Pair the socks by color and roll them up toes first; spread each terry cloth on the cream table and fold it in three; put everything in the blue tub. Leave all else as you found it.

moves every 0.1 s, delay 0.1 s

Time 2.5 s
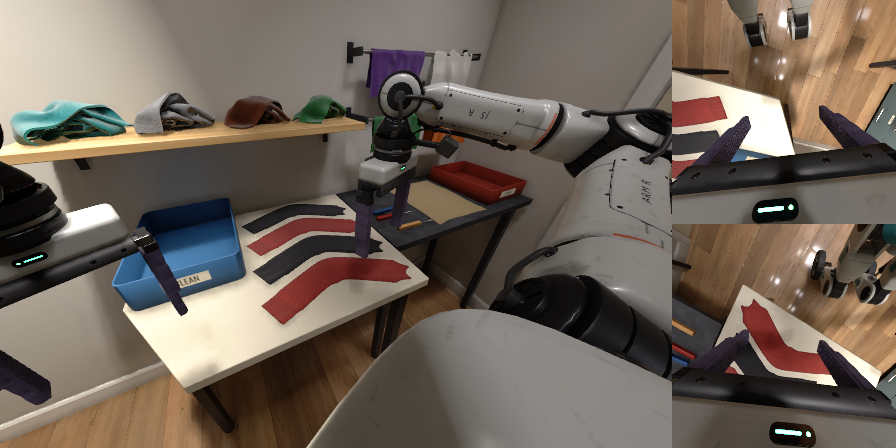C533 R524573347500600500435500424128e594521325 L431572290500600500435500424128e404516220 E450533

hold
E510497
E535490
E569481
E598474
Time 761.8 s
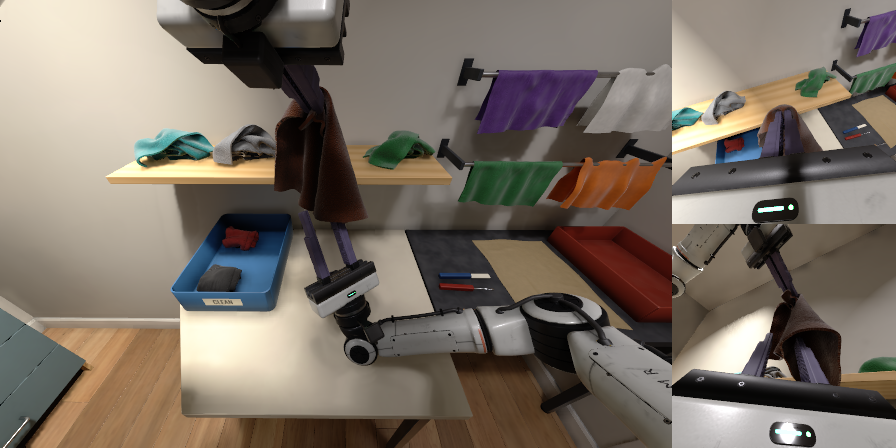C538 R491554333469418548584501555042e579576289 L492515339519554582598500478005e412509290 E500538

hold
R500500500
R500500500500500500492
hold
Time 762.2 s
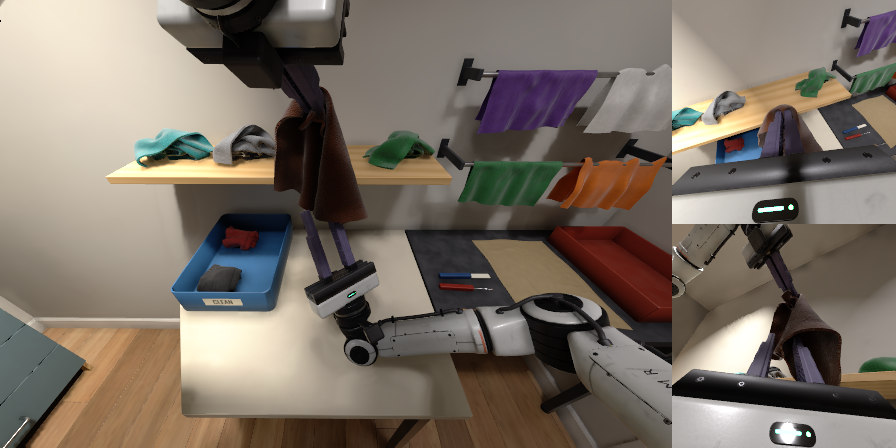C538 R491554332469418548583501555026e579576289 L492515339519554582598500478005e412509290 E500538

R500500500500500500492
hold
R500500500500500500492
hold
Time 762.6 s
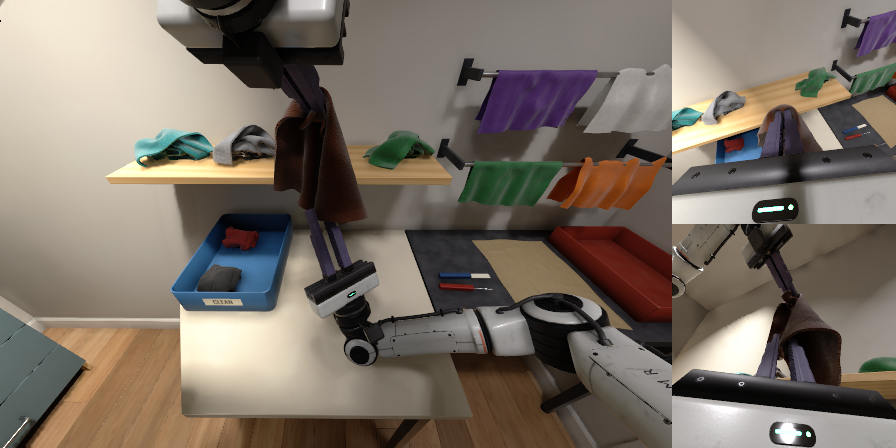C538 R491554332469418548583501555009e579576289 L492515339519554582598500478005e412509290 E500538

R500500500500500500497
hold
R500500500500500500497
hold
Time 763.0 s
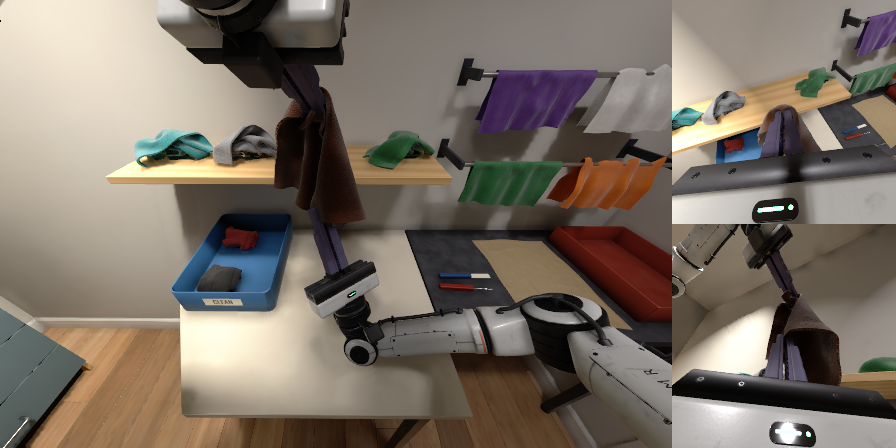C538 R491554332469418548583501555003e579576289 L492515339519554582598500478005e412509290 E500538

hold
hold
hold
hold
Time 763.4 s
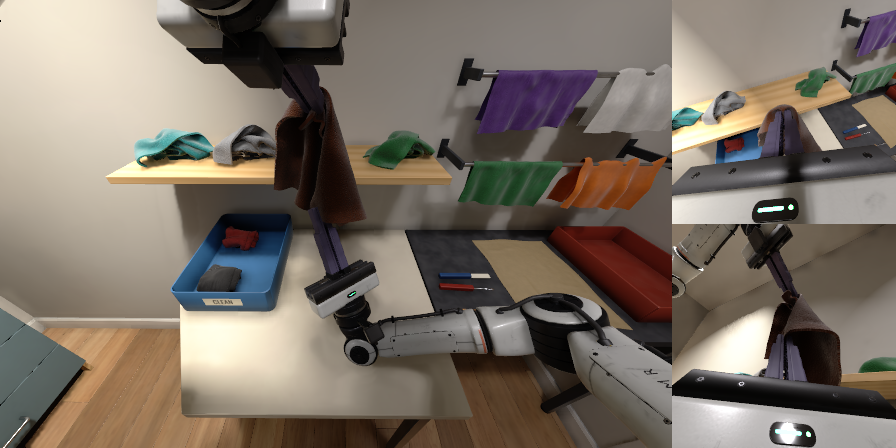C538 R491554332469418548583501555003e579576289 L493515339519554582598500478005e412509290 E500538

hold
hold
hold
R503499499501502497500 L499501500
R508499498503503494500 L499502500499501500500
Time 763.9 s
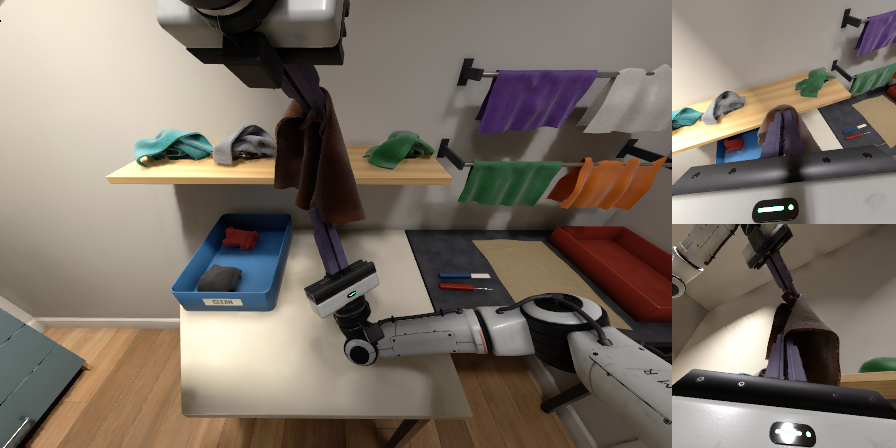C538 R491554332469418548583501555003e579576289 L493515339519554582598500478005e412509290 E500538

R512498496505505491500 L499504501499502500500
R515498496507507489500e523485499 L498505501499503500500
R516497496507508488500e524483498 L498506501499503500500
R516497496507508487500e525483496 L498506501499503500500
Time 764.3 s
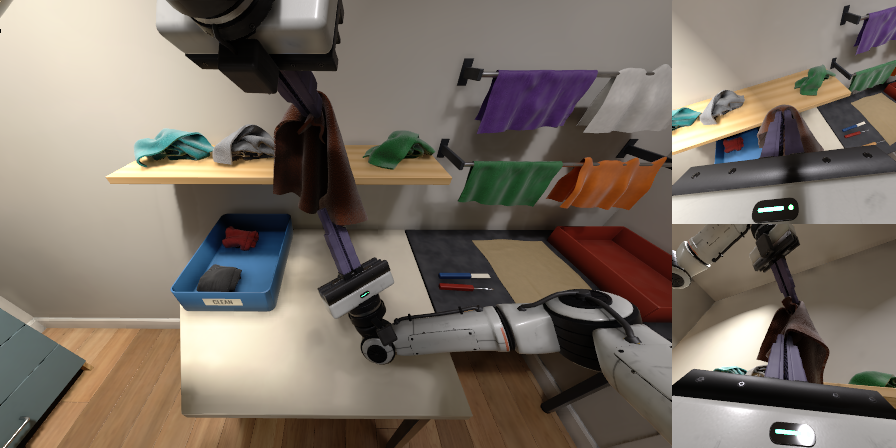C538 R496553331462420546587486548003e587572288 L492516339520555581597500476005e410511290 E500538

R515498497507507487500 L498506501499503501500
R514499498507507488500 L498507501499503501500
R514500499507508488500 L498507502499502500500
R514500499507508487500 L498507502499502500500
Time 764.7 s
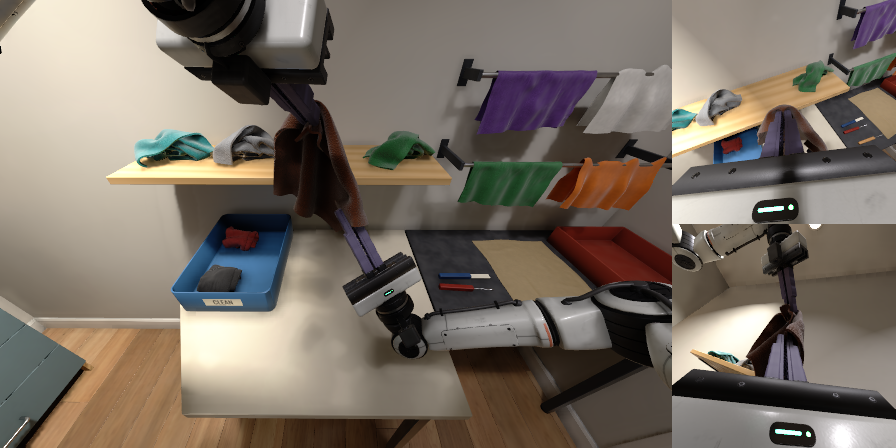C538 R503552330452423543587465535003e598565286 L491519340523556579596500472005e407514290 E500538

R513499499507507487500 L498507502499503500500
R512500499508507488500 L499507502499503500500
R511501500509506488500 L498507502499503501500
R511501501510505488500 L498508502499503501500
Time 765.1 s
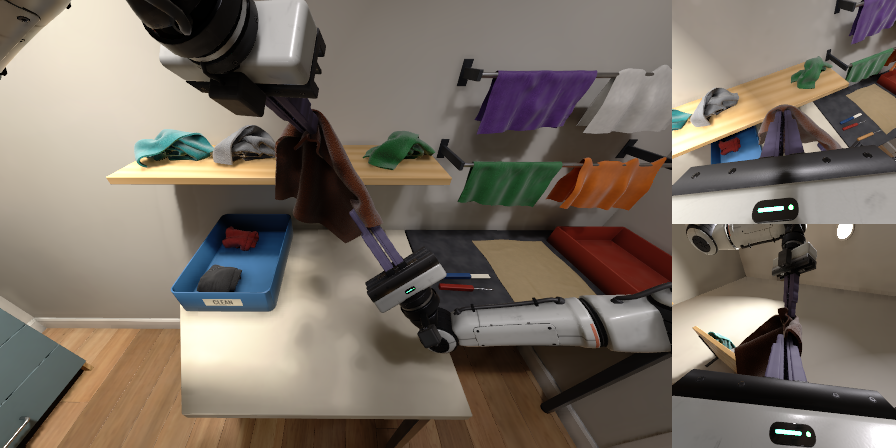C538 R509552329442429541581446521003e608559281 L490522341526557578595500468005e405517290 E500538

R511501503510505488500e513485493 L499509502499504500500
R511502504510505488500e511485494 L499510503499504500500
R510501504510505488500e511485493 L498510503499503500500
R510501505510505488500 L498510503498503501500
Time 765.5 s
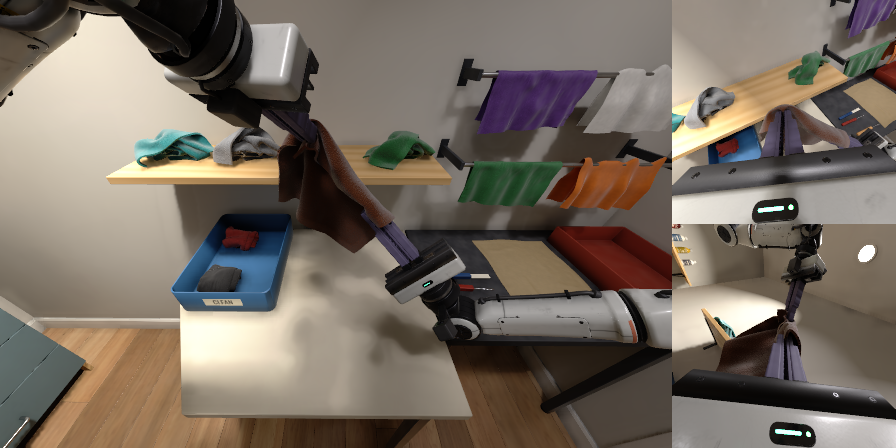C538 R514553330433435535571430505003e613553278 L489526342530559575593500463004e402520289 E500538

R511502506509505488500 L498510503498503501500
R511502507509505488500 L498511503499503500500
R510501508510505488500 L498511503499503500500
R509502508510505488500 L499510503499504500500
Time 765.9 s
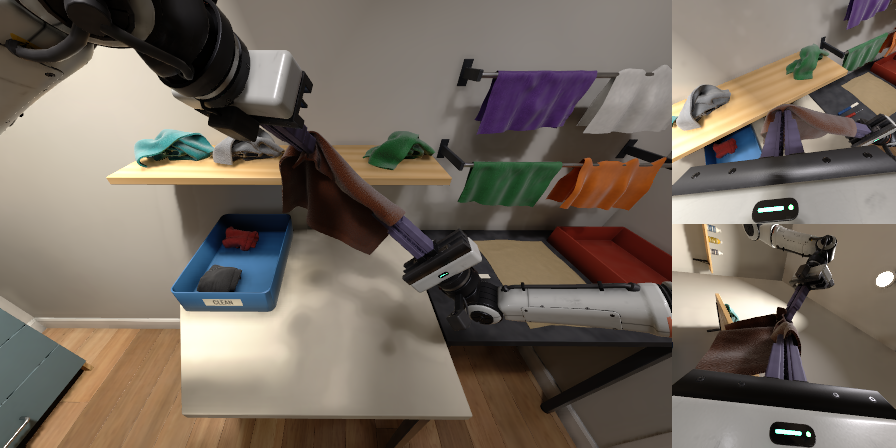C538 R518554333424443532556418489003e618548274 L488531343532561573591500460004e400524288 E500538

R508502509510505488500 L499511503499504501500
R508502509510505488500 L499511503499503501500
R508502508510504488500e507497491 L499511504499503501500
R508502509510505488500e507498491 L499510504499503500500
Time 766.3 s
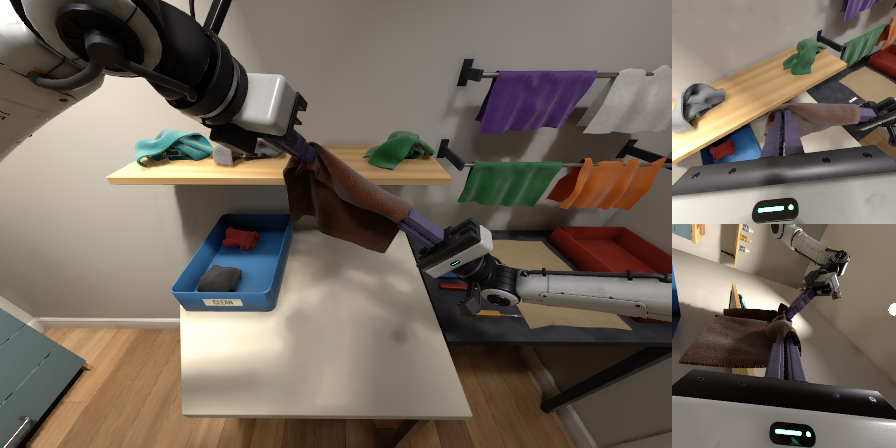C538 R522554336417453530539412472003e621543271 L488536345535562570589500455004e397527288 E500538

R507503509509505488500e505493494 L500510503499503500500
R506503508510505488500e504492495 L499511503499503500500
R505502508510504489500e502492498 L499510504499503500500
R505502507511503489500 L500510504498503501500
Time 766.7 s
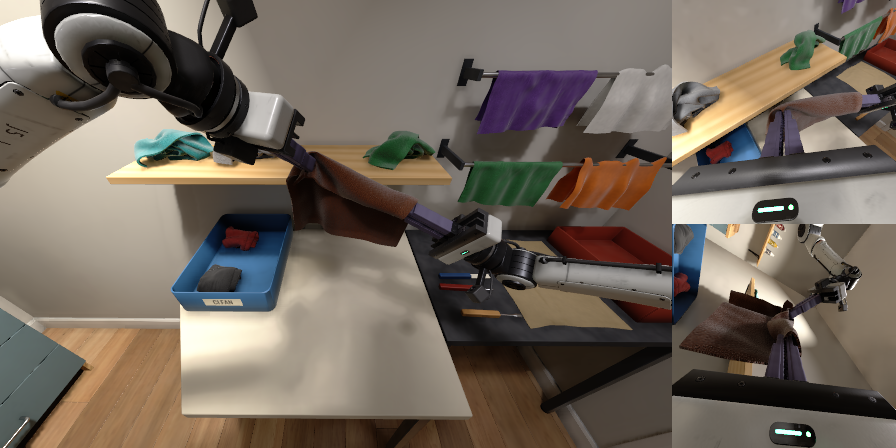C538 R525556340411465530521412457003e624541268 L488541346538563567587500451004e396530287 E500538

R504502506512502489500 L500510504499504501500
R504502506513501490500 L500509503499504501500
R504502505513500491500 L500510503499503500500
R504502506513500491500 L500510504499503500500
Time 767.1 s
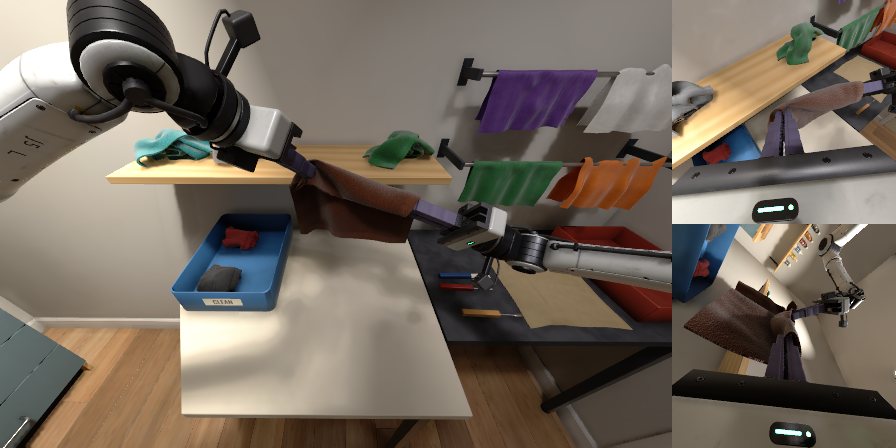C538 R527556343407474527505419441003e624538268 L487545348540565564585500447004e395533287 E500538

R504503506513500490500 L500509504499503501500
R503503506513500490500 L499509503499502501500e497501498
R503503506513500491500 L500510503499503500500
R504503506513500491500 L500510504499503500500
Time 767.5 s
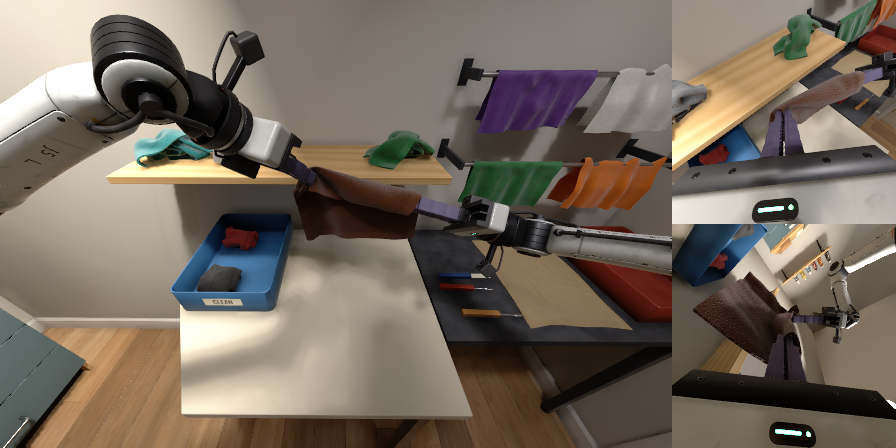C538 R529557346404483522495433426003e622536269 L488549349542567562583500444004e394534286 E500538

R504503506513500490500 L500510504499503501500
R503503506513500490500 L500509504499503501500
R503504506513500490500e496492505 L500509504499503501500
R503504506513500491500 L500510504499503501500
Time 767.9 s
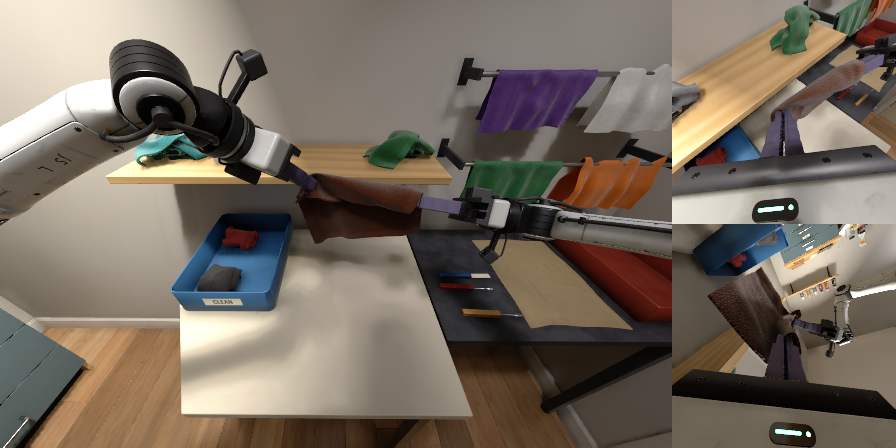C538 R531559348402493520486450414003e621534271 L487553351544568559580500440004e393537286 E500538

R503504506513500491500 L500510504500503500500
R503504507513500490500 L500510504500503500500
R502504507513500490500 L500509504499503501500
R502504507513500490500 L500509504499503501500
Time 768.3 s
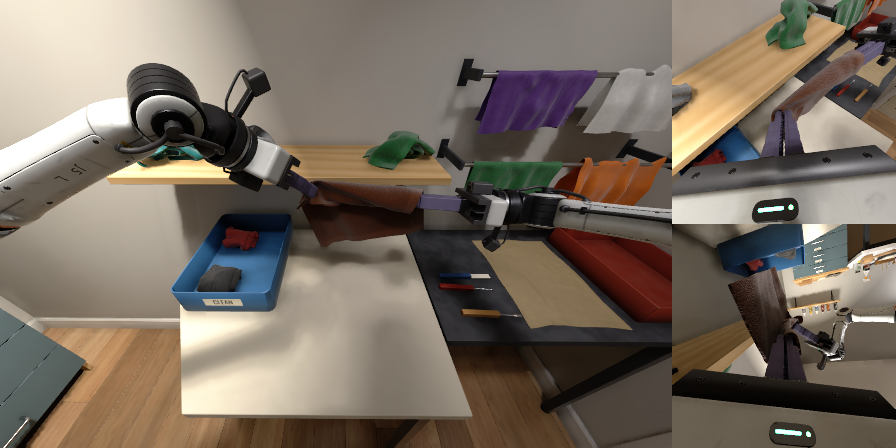C538 R532561351402504519481470406003e620531272 L488558353546569556577500437004e393539286 E500538

R502504507513500490500 L500509504499503501500
R501504507513500491500 L500509504
R501503506510500493500 L500507503499502500500
R501502504507500494500 L500505502499502500500
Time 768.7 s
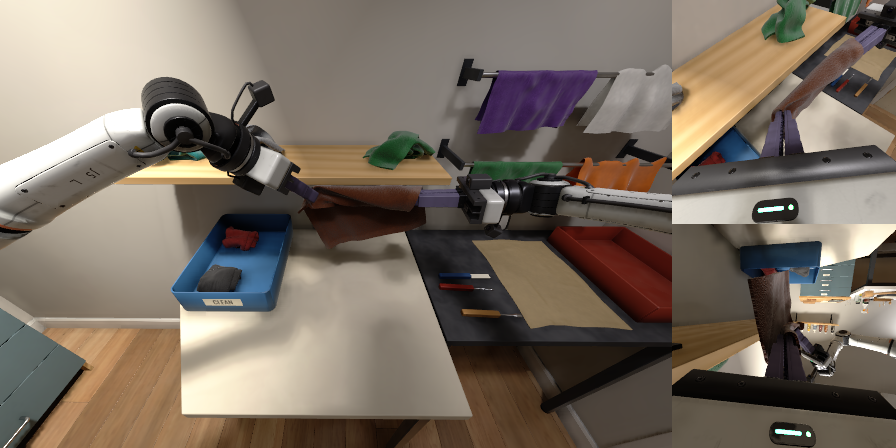C538 R532563354403514520478492403003e619529273 L488562355547570553575500434004e394541286 E500538

R501501502504500497500 L500502501
L500501500
hold
hold
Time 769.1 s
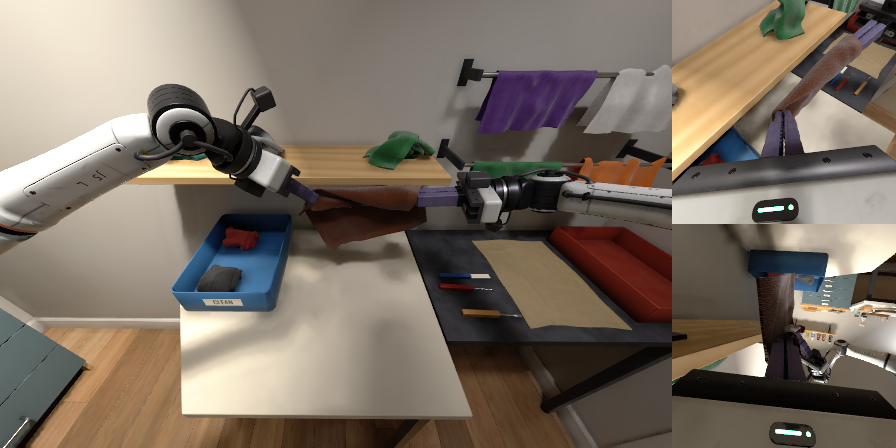C538 R533563355404517521478500402003e619528273 L488564356548571552574500432004e394542286 E500538

hold
hold
hold
hold
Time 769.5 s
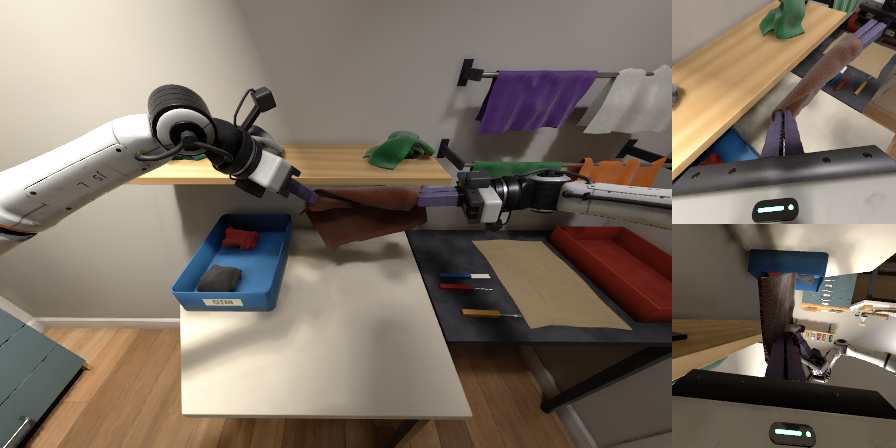C538 R533563355404517521478500402003e619529273 L488564356548571552574500432004e394542286 E500538

hold
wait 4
R500500499498501501500
R500500499494501503500
R500500499491502506500
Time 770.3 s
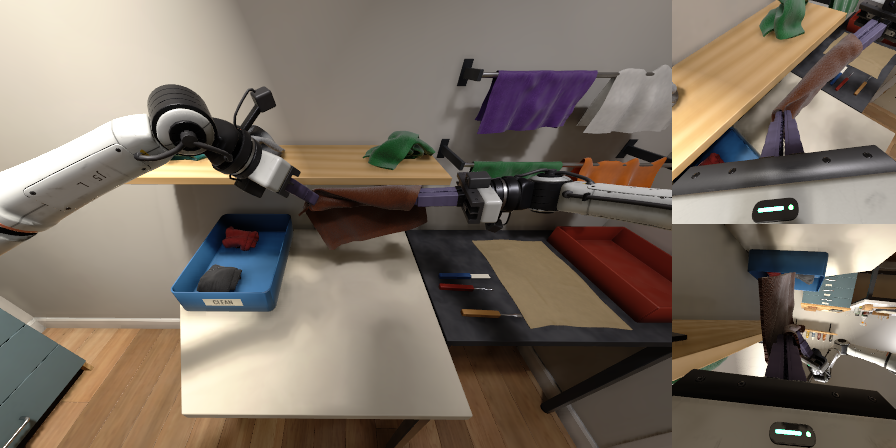C538 R533563355404517522478498403003e619529273 L488564356548571552574500433004e394542286 E500538

R499500499488502508500
R499500499487503509500 L500499500
R500499499487503509500
R500500498486503509500e500502501
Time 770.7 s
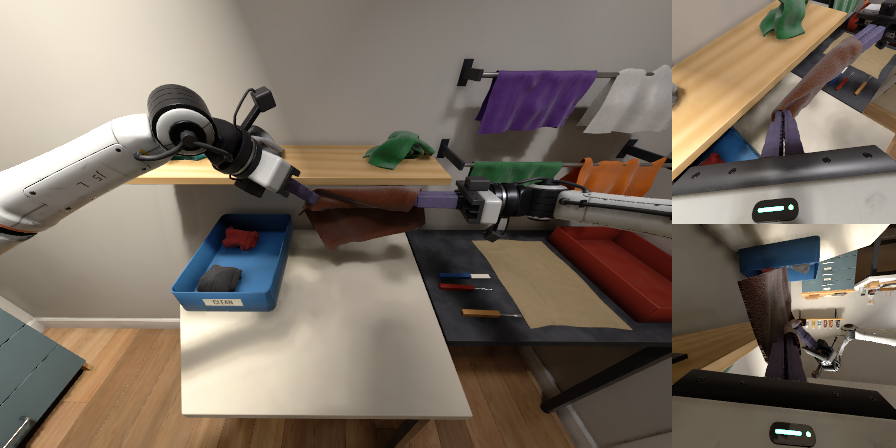C538 R532563355403510522476479405003e620531273 L488564356548571552574500433004e394542286 E500538

R499500499486502509500 L500500500
R499499499486502508500
R500500499486503508500
R500500499487503509500
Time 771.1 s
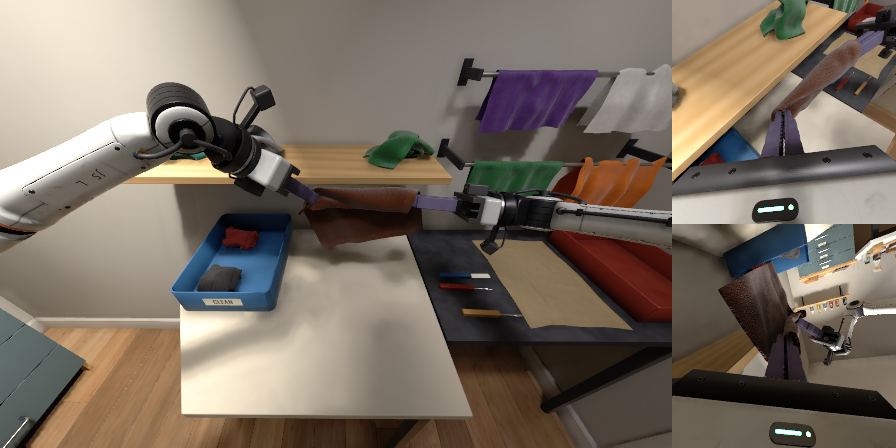C538 R532563354403502525477457413003e620532272 L488563356548571552574500433004e394541286 E500538

R499500499487502509500
R499500499486502509500
R500499499486503509500
R500500499486503508500
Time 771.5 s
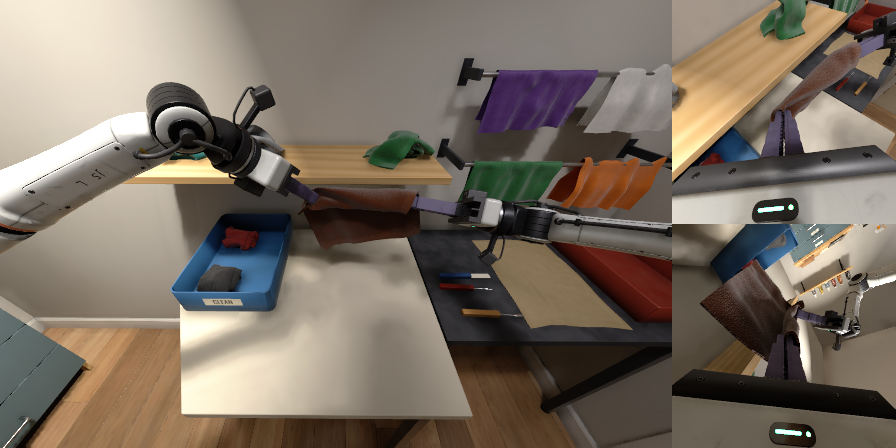C538 R532563354404495529481437425003e621534271 L488563356548571552574500433004e394541286 E500538

R500501499486502508500
R499501500487502508500
R499500499487503509500
R500500499486503509500
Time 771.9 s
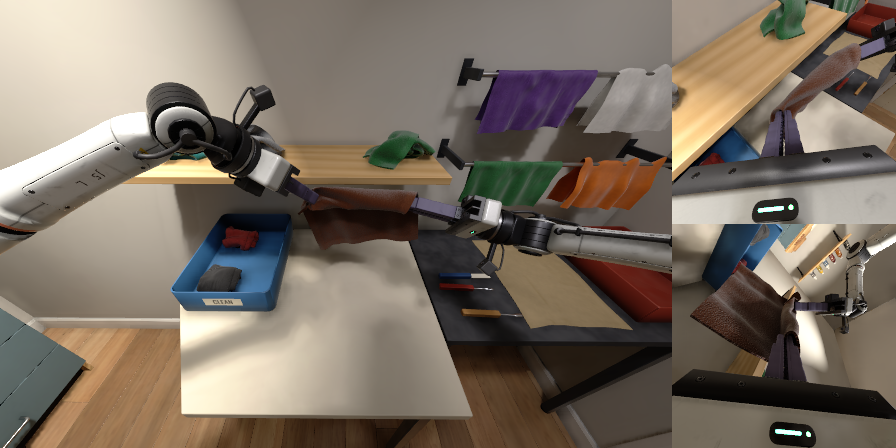C538 R532563354407489534487421440003e622536270 L488563356548571552574500433004e394541286 E500538

R500500499486503509500
R500500500487502508500
R500500500487502508500
R500500499486503509500
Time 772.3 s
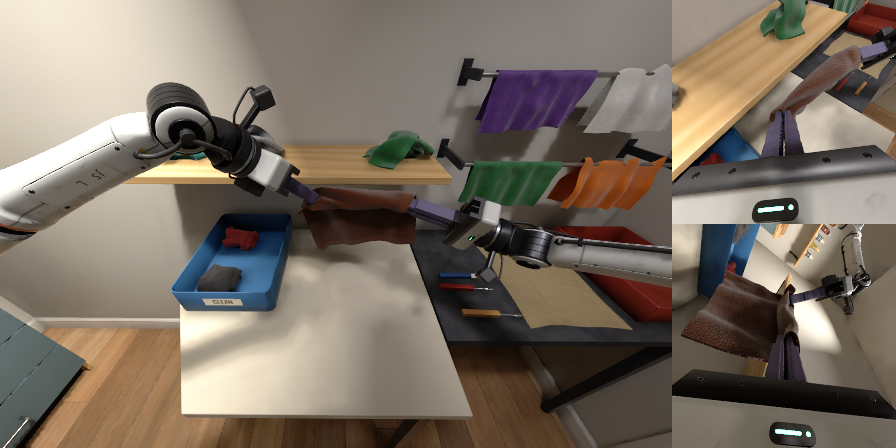C538 R532563354410485541496409458003e624537268 L488563356548571552574500433004e394541286 E500538

R500501499487503509500e501501497
R499500499488501510500
R499499499488500511500
R499500498489499511500
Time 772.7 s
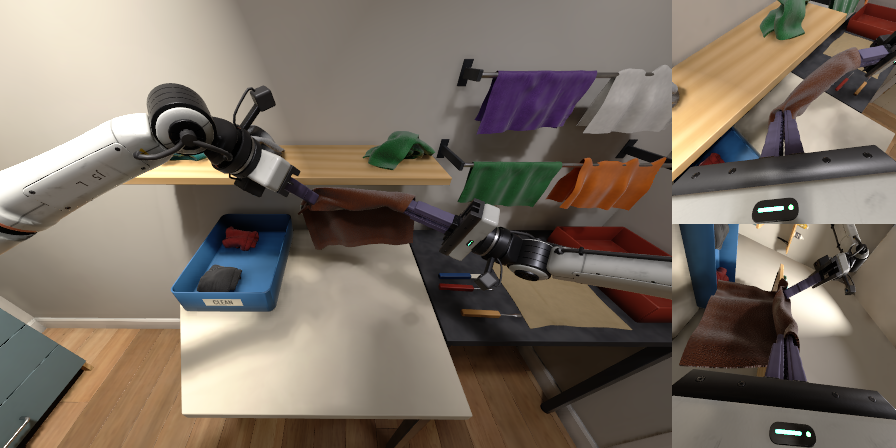C538 R531564353414481547509403477003e625539266 L488563356548571552574500433004e394542286 E500538

R499500498489499512500
R499499498489499512500
R499500498489499512500
R500500498489499512500
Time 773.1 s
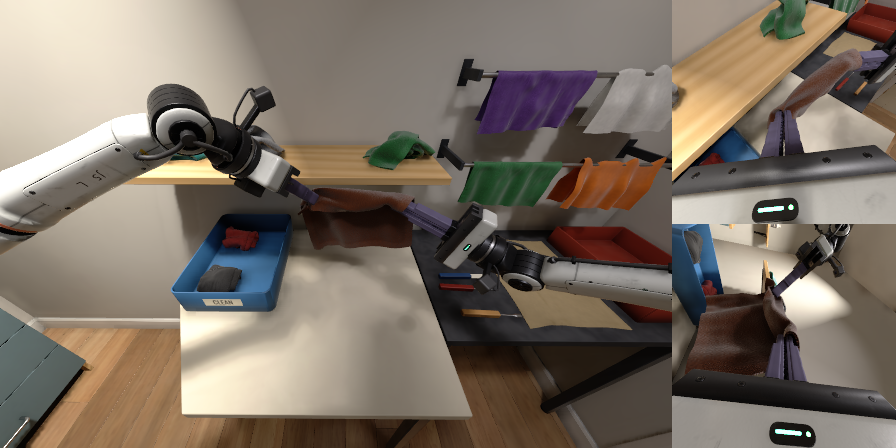C538 R531563352417475550526404494003e625541267 L488564356548571552574500433004e394542286 E500538

R499500498489499512500
R499499498490499512500
R499500498489499512500
R499500499489499512500
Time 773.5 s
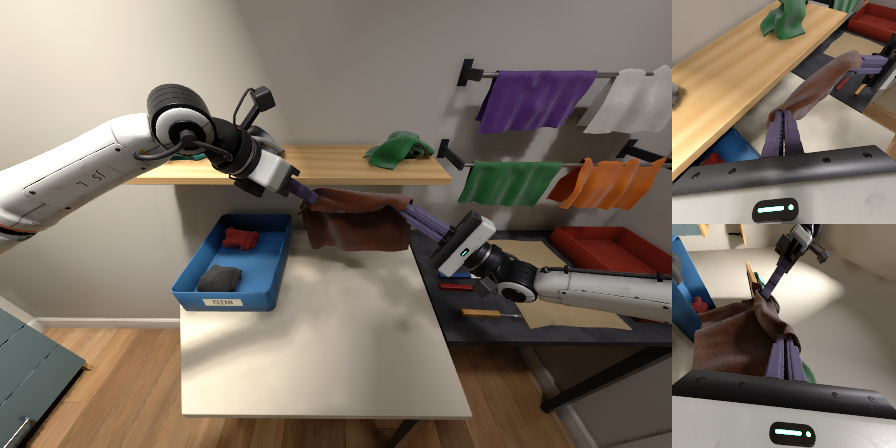C538 R531563352422469553543410510003e624544267 L488563356548571552574500433004e394542286 E500538

R499500498489499512500 L500500499
R499500498489499512500e499503501
R500500499489500512500
R500500499490500512500 L500501500
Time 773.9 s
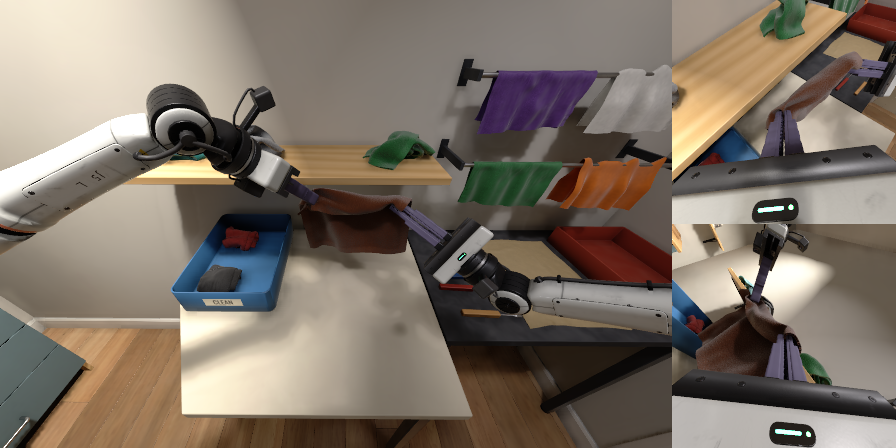C538 R530563351427464558558423525003e624546267 L488564355548571552574500433004e393542286 E500538

R500501498490499512500
R499501498489499512500
R499500499490499511500 L500500499
R500500499494499507500
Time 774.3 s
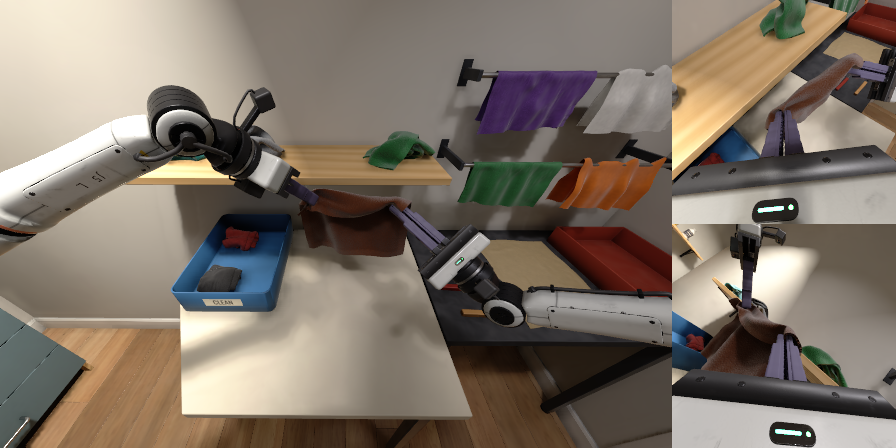C538 R530564350433461564571440537003e624549267 L487564356548571552574500433004e393542286 E500538

L500500500
hold
hold
hold
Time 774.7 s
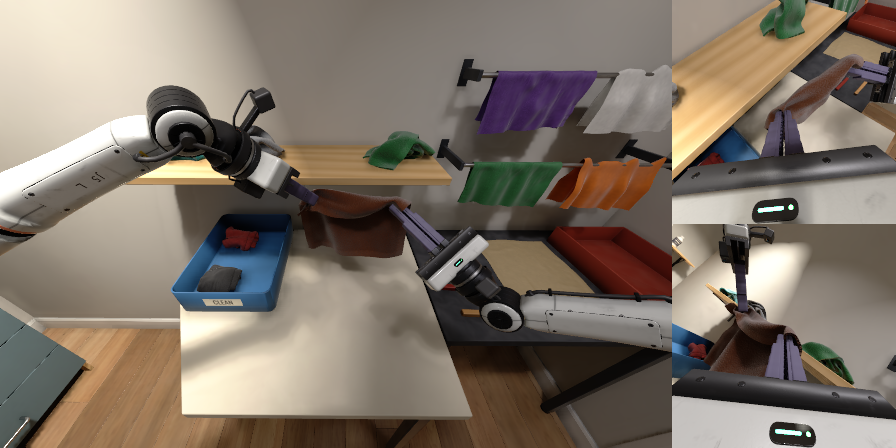C538 R530564350435461565574446541003e623549267 L487564355548571552574500433004e393542286 E500538

R500499500495500506500 L501500500501501500500
R500499500490499511500e499499502 L501501500
R499500499488499512500
R499500500489499512500 L500500499
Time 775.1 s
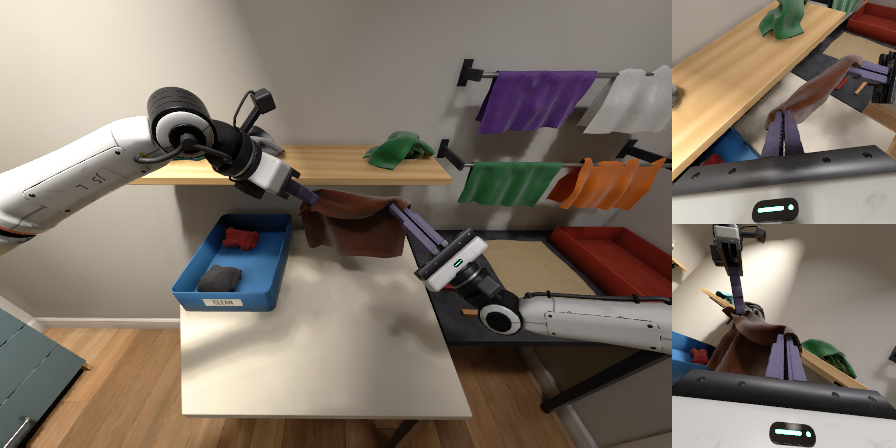C538 R530564350438461568578455545003e623549267 L488564355548570552573500432004e393542286 E500538

R500500500489499512500
R500501499488499511500 L500500500
R501500499488499510500
R501500499488499511500 L500501500
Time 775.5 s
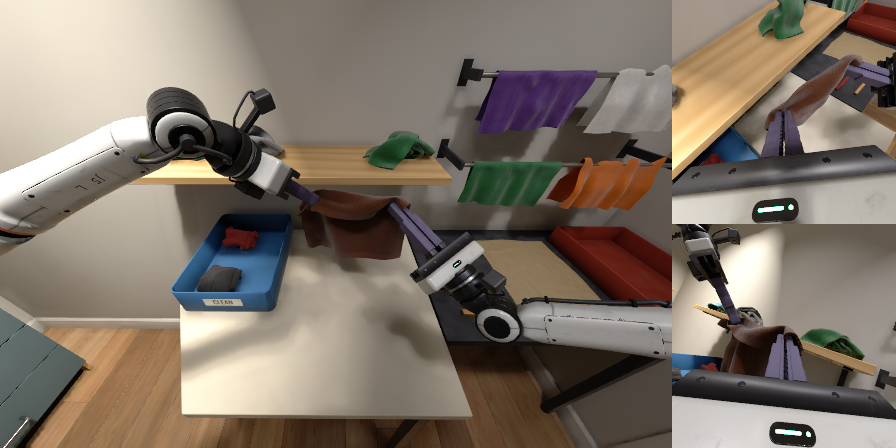C538 R530564350444463574583478552003e623550267 L488564355548570552573500432004e393542286 E500538

R500501499488499511500
R500500499488499510500
R500500499488499510500
R500500499488499511500 L500500499
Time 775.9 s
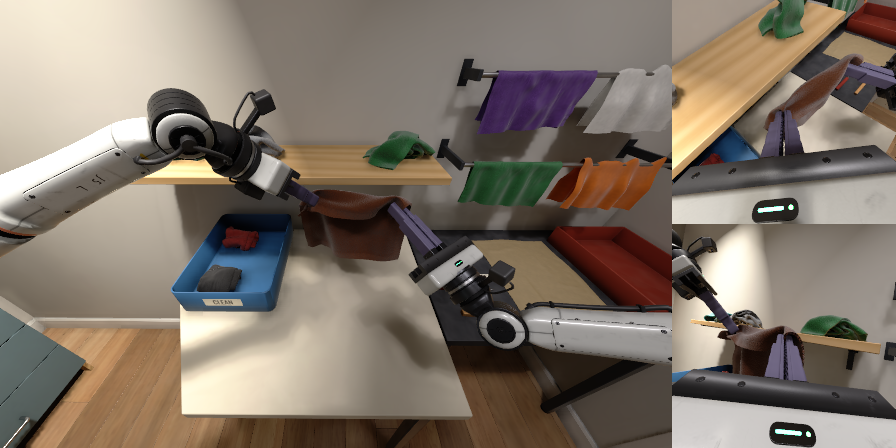C538 R530564349448468580584501555003e625550265 L488564355548570552573500432004e393542286 E500538

R500501500487499511500e501496499
R500500500487499511500 L500501500
R500499499488499511500
R501500499488500510500
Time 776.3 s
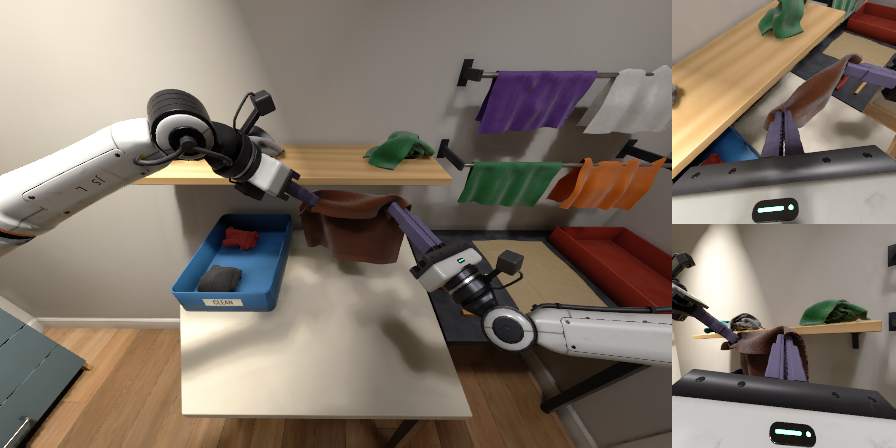C538 R530564349452476584580526554003e625549264 L488565355548570552573500432004e393542286 E500538

R500500499488499510500 L500501499
R499500499488499511500
R500500499488499511500
R500501499488499511500
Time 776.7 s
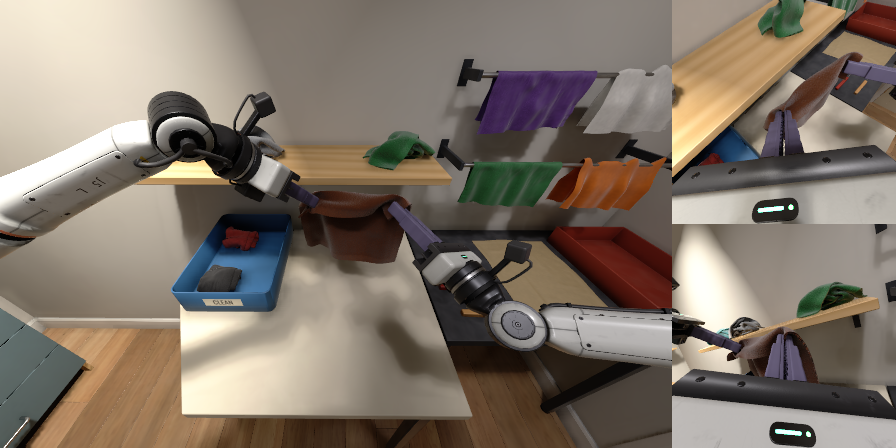C538 R530564349454484587574548548003e626548263 L488565355548570552573500432004e393543286 E500538

R500501500488499511500 L500501500
R500501500488499510500e501492499
R500501500488499510500 L500501500
R500501499487499510500 L500501499
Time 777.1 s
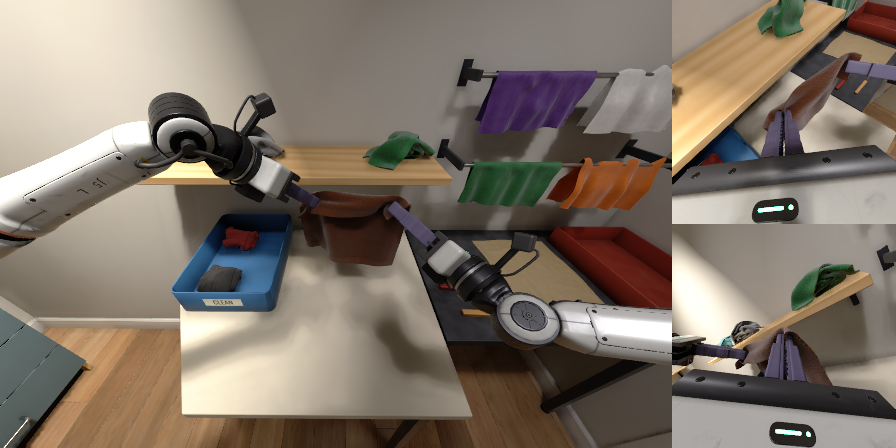C538 R530564349454493589564567538003e627546262 L488565355548570552573500432004e393543286 E500538

R500502500488497506500 L500502499
R500503501489494502500 L500502499
R501505501489491498500 L500502499
R501505502489489496500 L500503500
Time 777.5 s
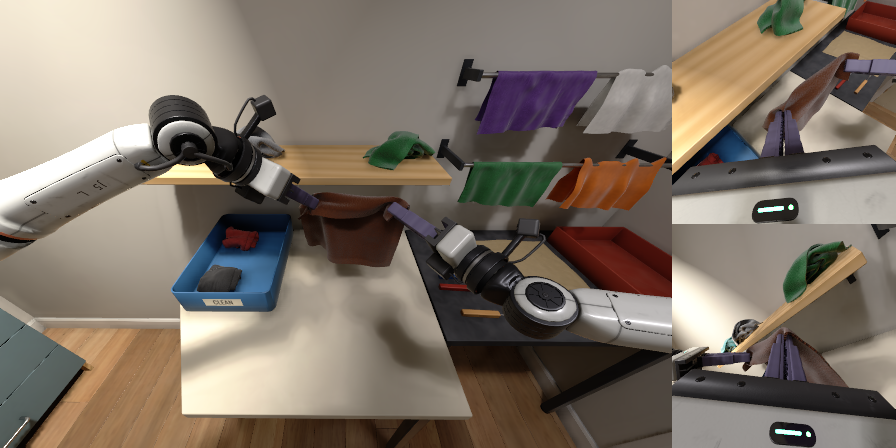C538 R530565349450505586555578528003e629542259 L488566355548570552573500432004e393543286 E500538

R502504503489489496500e502473493 L500504500
R503504504490489496500e499464498 L500504499
R504505504490489495500e495464501 L500504499
R504506505489489495500 L500505499
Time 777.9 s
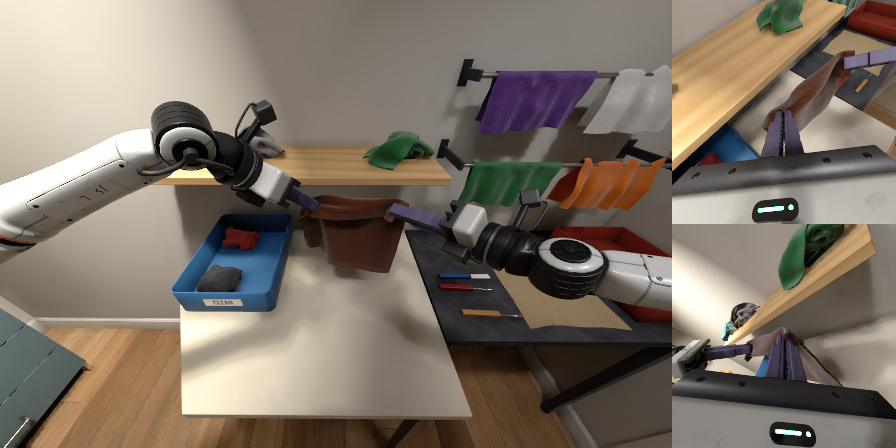C538 R531567350437521575556579525003e630532255 L488568354548570552573500432004e392544285 E500538

R504506505489489495500 L500505499
R503505503490488495500 L500505499
R502505502492488494500e492489510 L500505499
R502505502494487492500e492494512 L500504499
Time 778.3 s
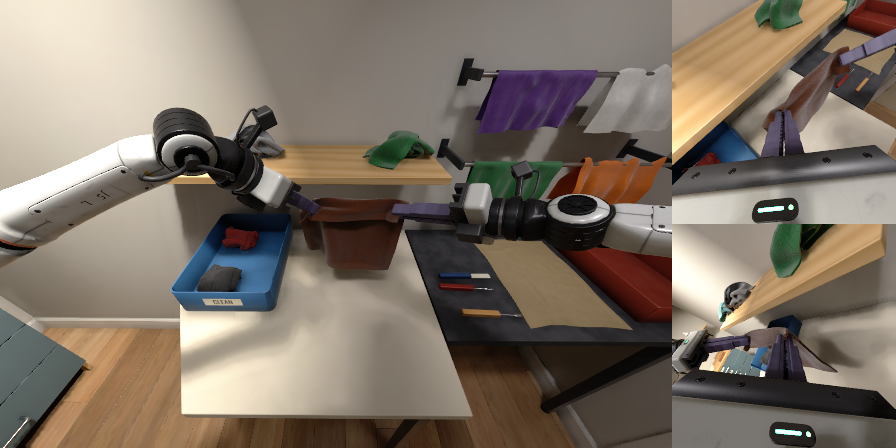C538 R532569352427536558557579522003e628521258 L488569354548570552573500432004e392545285 E500538

R501505502495487492500e492497513 L500504499
R501504502496487493500e491500515 L500505499
R501504501497489494500e492502514 L500504499
R500503501498492496500e493501511 L500502499
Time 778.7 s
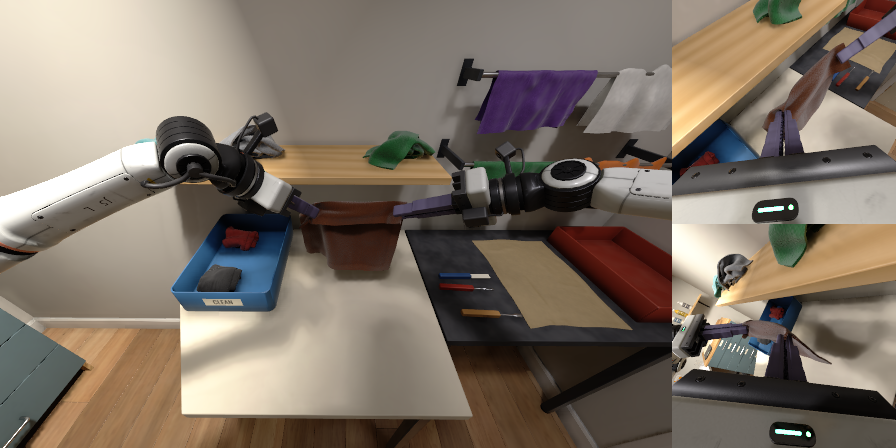C538 R533571353422549540561574528003e624520264 L488571354548570552573500432004e392546285 E500538

R500501501499496498500 L500501499
R500500500
R500499500500500499500
hold
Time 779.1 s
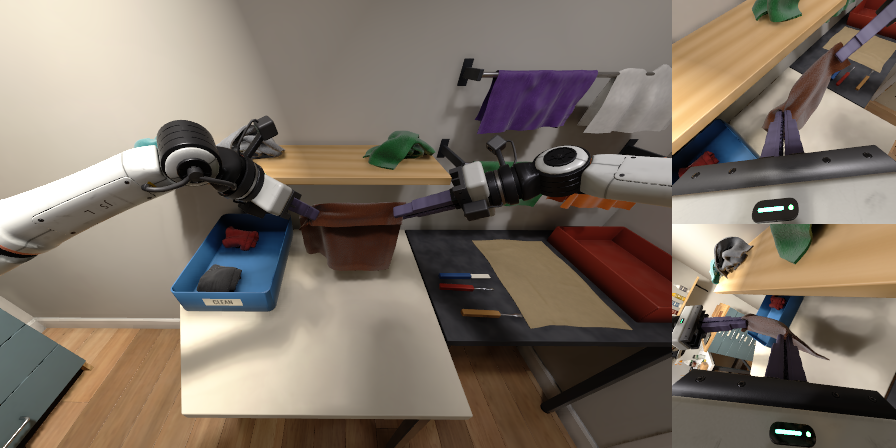C538 R533572353422553533562572531003e622520266 L488572353548570552573500432004e391546284 E500538

hold
hold
hold
hold
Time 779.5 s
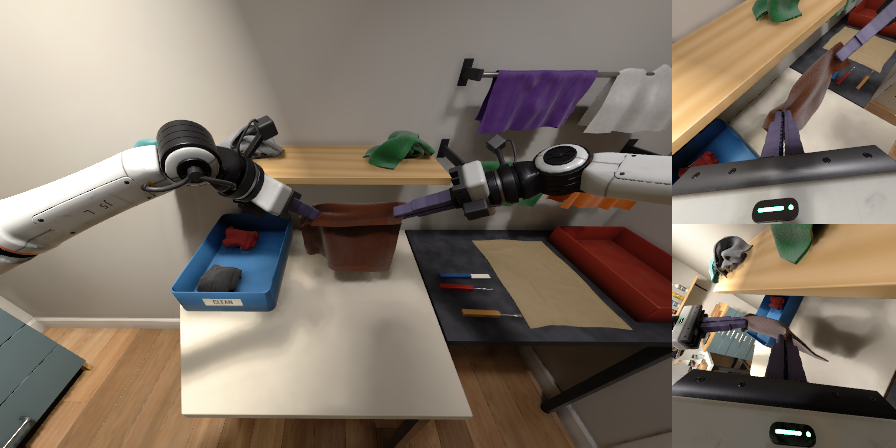C538 R533572353422553533562572531003e622520267 L488572353548570552573500432004e391546284 E500538

hold
hold
hold
hold
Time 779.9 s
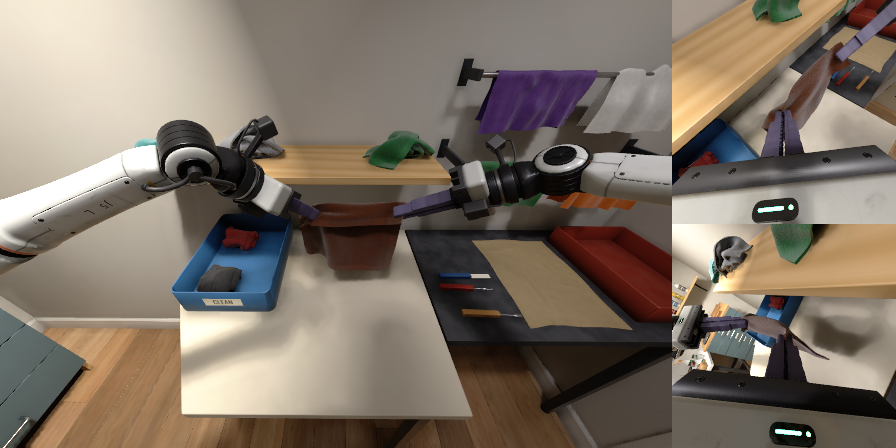C538 R533572353422553533562572531003e622520267 L488572353548570552573500432004e391546284 E500538

hold
hold
hold
hold
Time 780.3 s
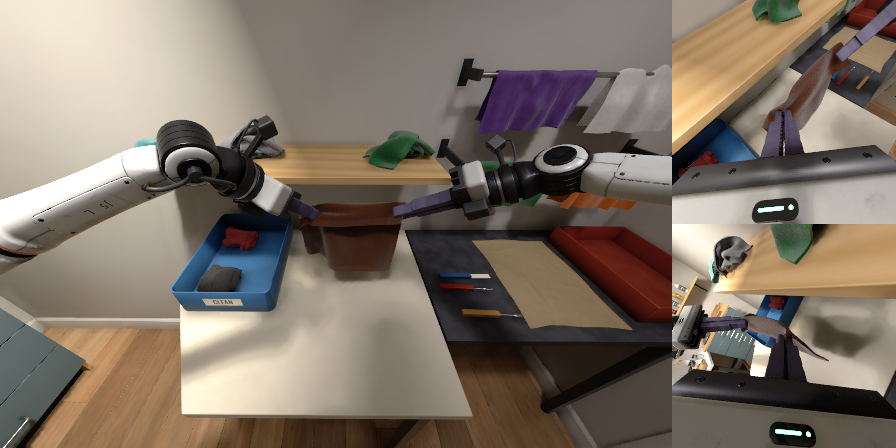C538 R533572353422553533562572531003e622520267 L488572353548570552573500432004e391546284 E500538

R500501500 L500501500
R500507501e501508502 L500507501
R500515503500499499500e500515506 L500514503
R501522504500499498500 L500522503
R501527502499499497500 L500527502
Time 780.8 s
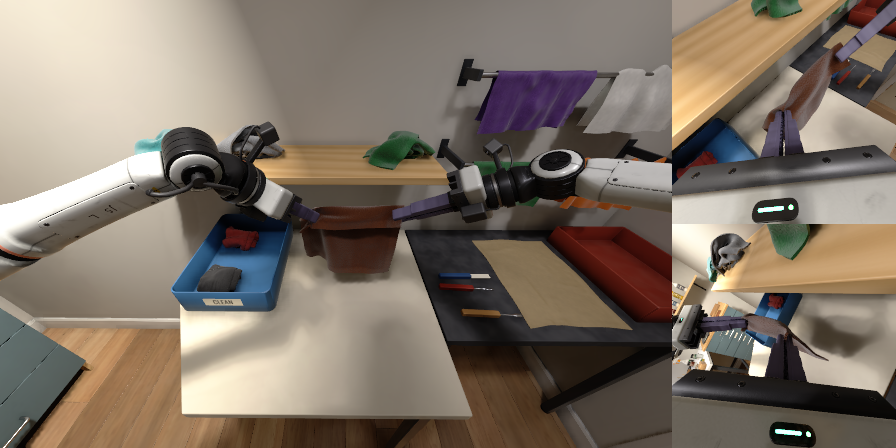C538 R533575354422554532562572532003e622523268 L488575354548571552573500432004e391547284 E500538

R501527499499499497500 L500527499
R500525495499499497500 L500525495499500500500
R500523488500499497500 L499523487
R500521480500499497500 L499522480
